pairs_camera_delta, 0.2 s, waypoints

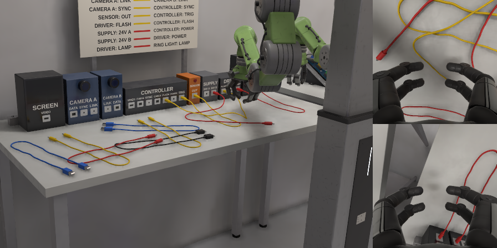R 489 -174 2154, -3 95 30, -48 25 -84, 40, tips 18 -28 131, 18 28 130, -18 28 131, -18 -28 131. L 219 -89 1917, -2 95 31, -71 -24 66, 40, tips 18 28 131, 18 -28 130, -18 -28 130, -18 28 130. Base. Camera 551, 2 -95 -30

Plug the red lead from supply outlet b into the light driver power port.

R: position x=+0 y=+1 z=+1 rotation rx=+0.1 ry=+0.3 rz=+0.0 grip=+1 thumb thumb_x=+0 thumb_y=+0 thumb_z=+0 index index_x=+0 index_y=+0 index_z=+0 middle middle_x=+0 middle_y=+0 middle_z=+0 ring ring_x=+0 ring_y=+0 ring_z=+0 | L: position x=+16 y=+13 z=-31 rotation rx=-0.9 ry=+18.1 rz=+5.9 grip=+1 index index_x=+0 index_y=+0 index_z=+0 middle middle_x=+0 middle_y=+0 middle_z=+0 ring ring_x=+0 ring_y=+0 ring_z=+0 | base forward=+0 left=+0 turn_left=+0.0
